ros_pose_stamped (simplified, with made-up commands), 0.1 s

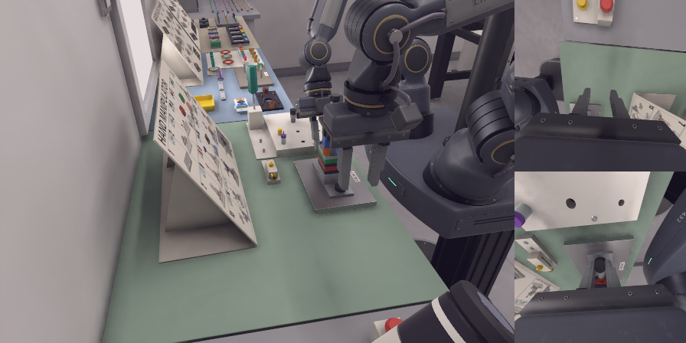R 327 -35 841, 0 50 -86, -100 0 0, 18. L 380 306 983, 0 0 -100, 100 0 0, 36. Base. Camera 587 753 1323, -10 -82 -56, -99 14 -4
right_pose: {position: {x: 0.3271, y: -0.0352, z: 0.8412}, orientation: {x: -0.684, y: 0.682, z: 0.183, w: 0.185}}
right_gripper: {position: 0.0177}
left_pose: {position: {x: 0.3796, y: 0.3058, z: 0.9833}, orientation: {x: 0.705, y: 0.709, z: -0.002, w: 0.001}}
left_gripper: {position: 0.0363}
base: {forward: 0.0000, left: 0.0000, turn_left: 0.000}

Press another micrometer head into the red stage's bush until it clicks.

right_pose: {position: {x: 0.3277, y: -0.0315, z: 0.8410}, orientation: {x: -0.683, y: 0.682, z: 0.183, w: 0.186}}
right_gripper: {position: 0.0000}
left_pose: {position: {x: 0.3796, y: 0.3057, z: 0.9833}, orientation: {x: 0.705, y: 0.709, z: -0.002, w: 0.001}}
